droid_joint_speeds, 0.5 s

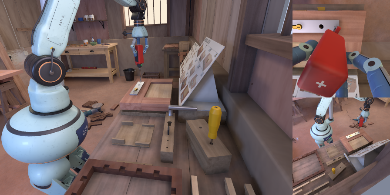R joints -43 18 88 -5 68 -1, 372 335 260, 0 1 -100, 71 71 1, 24, tips 0 -47 146, 5 4 146, -5 4 145. Torso joints 273. Base. Camera 333 -657 417, 5 91 -42, 100 -8 -6

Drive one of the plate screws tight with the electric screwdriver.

[0.00, 0.00, 0.01, 0.00, -0.01, 0.00, 0.76, 0.000, 0.000, 0.000, 0.000, 0.000, 0.000, 0.000, 0.000, 0.000, 0.000, 0.000, 0.000, 0.000]
